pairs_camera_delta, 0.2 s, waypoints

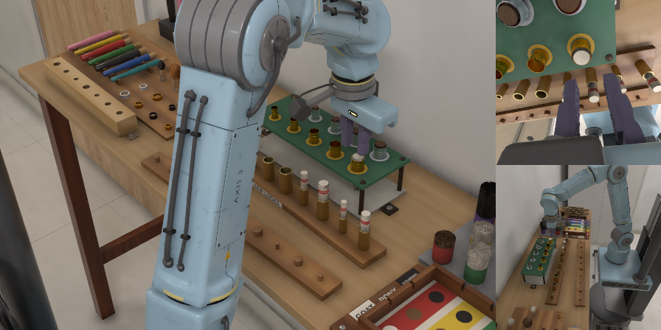R 161 -41 1097, 5 80 60, 62 44 -65, 23. Base. Camera 765, -5 -80 -60

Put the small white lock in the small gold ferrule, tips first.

position x=-39 y=+3 z=-1 rotation rx=+0.0 ry=-0.3 rz=+0.0 grip=-5 | base forward=+0 left=+0 turn_left=+0.0
